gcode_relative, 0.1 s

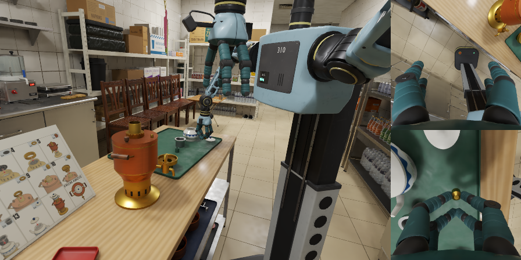R 171 -544 74, 0 0 -100, -66 75 0, 11, tips 19 -12 130, 19 14 130, -19 5 130, -19 -5 130. L 361 194 464, 0 0 -100, 0 -100 0, 112, tips 19 66 131, 19 -66 131, -19 -66 131, -19 66 131. Base. Camera 532 629 510, -24 -92 -31, -97 24 5

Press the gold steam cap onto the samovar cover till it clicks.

T1 G91 G1 X16.0 Y14.4 Z10.1 A0.0 B0.2 C4.0 S0.0
T2 G91 G1 X0.4 Y0.3 Z-0.1
